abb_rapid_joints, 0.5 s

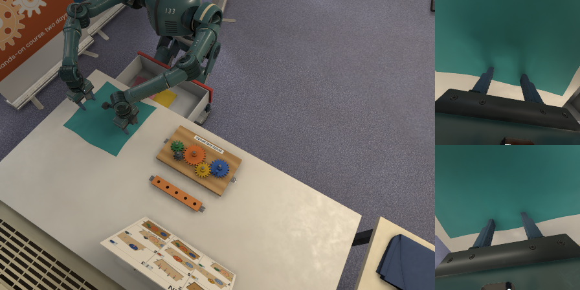R joints 95 11 -103 50 -78 84 -53, 604 -96 818, 0 1 -100, 100 2 0, 56. L joints 102 19 -116 60 -68 77 -53, 593 152 819, 0 -1 -100, -100 -3 0, 57. Torso joints 259. Base. Camera 947 762 1955, -39 -18 -90, -53 85 6
T_ROB_R: MoveAbsJ [94.7,10.7,-103.0,50.1,-78.1,83.6,-52.7], vmax, fine, tool0;
T_ROB_R: g_MoveTo 56.1;
T_ROB_L: MoveAbsJ [101.6,18.9,-115.6,59.8,-68.5,77.0,-52.5], vmax, fine, tool0;
T_ROB_L: g_MoveTo 57.5;
Set_torso [259.1];
Set_base [0.0,0.0,0.0];

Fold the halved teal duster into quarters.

T_ROB_R: MoveAbsJ [94.1,10.7,-103.2,50.2,-78.5,82.9,-53.1], vmax, fine, tool0;
T_ROB_L: MoveAbsJ [100.9,18.8,-115.7,59.6,-68.7,76.5,-52.5], vmax, fine, tool0;
Set_base [-0.2,0.0,0.0];
